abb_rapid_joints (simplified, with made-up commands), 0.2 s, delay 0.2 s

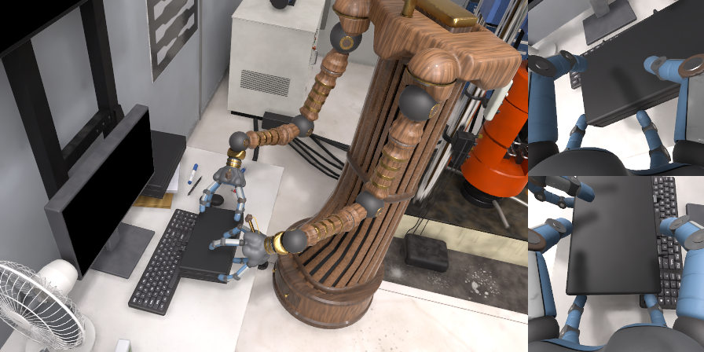R joints 27 10 -48 103 29 -71 98, 677 52 162, 41 56 -73, 36 -83 -43, 169, tips 0 -94 179, 95 0 179, -1 94 179, -96 0 179. L joints 18 3 -1 102 44 -71 55, 726 252 161, 66 -47 -58, -39 -88 28, 136, tips 0 69 179, 69 0 179, 1 -86 179, -70 -1 179. Torso joints 469. Camera 1068 1128 1407, -34 -66 -67, -92 37 10
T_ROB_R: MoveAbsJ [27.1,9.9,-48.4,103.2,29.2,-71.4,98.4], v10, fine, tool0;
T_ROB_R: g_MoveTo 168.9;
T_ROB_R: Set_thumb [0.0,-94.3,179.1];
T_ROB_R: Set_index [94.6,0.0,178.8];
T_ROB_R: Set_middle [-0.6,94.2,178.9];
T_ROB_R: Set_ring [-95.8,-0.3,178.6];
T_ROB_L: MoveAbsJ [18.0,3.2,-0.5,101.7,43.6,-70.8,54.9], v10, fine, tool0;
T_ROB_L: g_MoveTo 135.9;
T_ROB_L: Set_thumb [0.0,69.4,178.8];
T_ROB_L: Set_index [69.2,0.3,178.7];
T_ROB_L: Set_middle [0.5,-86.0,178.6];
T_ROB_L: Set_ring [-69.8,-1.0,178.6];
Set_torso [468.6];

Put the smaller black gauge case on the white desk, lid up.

T_ROB_R: MoveAbsJ [15.4,16.3,-50.0,93.0,27.7,-58.1,109.0], v300, fine, tool0;
T_ROB_R: g_MoveTo 154.2;
T_ROB_R: Set_thumb [0.0,-94.4,179.1];
T_ROB_R: Set_index [94.3,0.0,178.7];
T_ROB_R: Set_middle [12.4,73.9,180.0];
T_ROB_R: Set_ring [-68.7,-21.2,179.5];
T_ROB_L: MoveAbsJ [22.5,8.2,3.2,92.2,48.7,-73.9,45.9], v200, fine, tool0;
T_ROB_L: g_MoveTo 120.9;
T_ROB_L: Set_thumb [0.0,69.6,178.8];
T_ROB_L: Set_index [69.6,0.3,178.8];
T_ROB_L: Set_middle [-4.9,-26.6,167.6];
T_ROB_L: Set_ring [-62.7,1.0,178.6];
